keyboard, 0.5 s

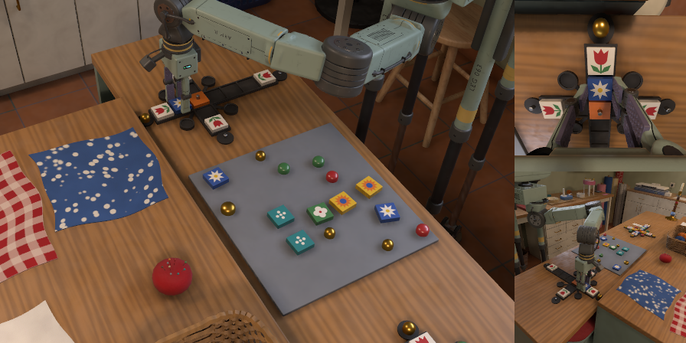R -124 1021 1186, 0 100 0, -51 0 86, 39. Camera 1054, 4 73 69, 100 -5 0

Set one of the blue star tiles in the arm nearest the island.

> d1 f3 z11
